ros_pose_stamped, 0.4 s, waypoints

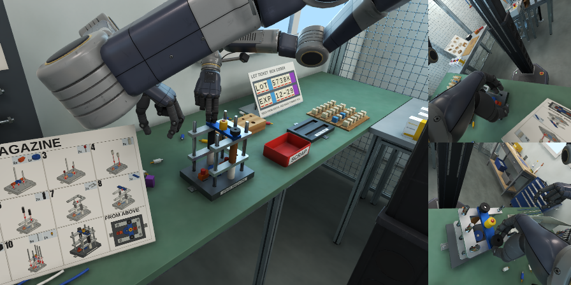R 472 -10 205, -1 1 -100, -67 74 1, 24, tips 14 27 124, 24 67 126, 6 66 125, -10 43 56, -22 42 51. L 398 236 269, 0 0 -100, 75 67 0, 39, tips 15 -20 124, 24 -74 125, 6 -74 125, -10 -40 66, -22 -39 60. Base. Camera -118 569 608, 60 -61 -52, -69 -72 5
right_pose: {position: {x: 0.4723, y: -0.0104, z: 0.2050}, orientation: {x: 0.361, y: -0.932, z: -0.007, w: 0.001}}
right_gripper: {position: 0.0243}
right_thumb: {thumb_x: 0.0140, thumb_y: 0.0268, thumb_z: 0.1243}
right_index: {index_x: 0.0243, index_y: 0.0666, index_z: 0.1258}
right_middle: {middle_x: 0.0060, middle_y: 0.0658, middle_z: 0.1248}
right_ring: {ring_x: -0.0100, ring_y: 0.0429, ring_z: 0.0564}
right_little: {little_x: -0.0220, little_y: 0.0418, little_z: 0.0512}
left_pose: {position: {x: 0.3978, y: 0.2355, z: 0.2691}, orientation: {x: -0.409, y: -0.912, z: 0.000, w: 0.000}}
left_gripper: {position: 0.0394}
left_thumb: {thumb_x: 0.0151, thumb_y: -0.0196, thumb_z: 0.1243}
left_index: {index_x: 0.0235, index_y: -0.0743, index_z: 0.1252}
left_middle: {middle_x: 0.0059, middle_y: -0.0737, middle_z: 0.1253}
left_ring: {ring_x: -0.0100, ring_y: -0.0401, ring_z: 0.0661}
left_little: {little_x: -0.0216, little_y: -0.0389, little_z: 0.0600}
base: {forward: 0.0000, left: 0.0000, turn_left: 0.000}

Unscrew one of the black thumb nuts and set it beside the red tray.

right_pose: {position: {x: 0.4709, y: -0.0119, z: 0.2050}, orientation: {x: 0.057, y: -0.998, z: -0.006, w: 0.004}}
right_gripper: {position: 0.0331}
right_thumb: {thumb_x: 0.0140, thumb_y: 0.0226, thumb_z: 0.1244}
right_index: {index_x: 0.0243, index_y: 0.0728, index_z: 0.1257}
right_middle: {middle_x: 0.0060, middle_y: 0.0720, middle_z: 0.1250}
right_ring: {ring_x: -0.0104, ring_y: 0.0419, ring_z: 0.0581}
right_little: {little_x: -0.0222, little_y: 0.0408, little_z: 0.0531}
left_pose: {position: {x: 0.3970, y: 0.2348, z: 0.2698}, orientation: {x: -0.406, y: -0.914, z: 0.001, w: 0.002}}
left_gripper: {position: 0.0396}
left_thumb: {thumb_x: 0.0152, thumb_y: -0.0195, thumb_z: 0.1239}
left_index: {index_x: 0.0235, index_y: -0.0744, index_z: 0.1252}
left_middle: {middle_x: 0.0058, middle_y: -0.0739, middle_z: 0.1254}
left_ring: {ring_x: -0.0100, ring_y: -0.0400, ring_z: 0.0661}
left_little: {little_x: -0.0214, little_y: -0.0389, little_z: 0.0599}
base: {forward: 0.0001, left: 0.0000, turn_left: 0.000}
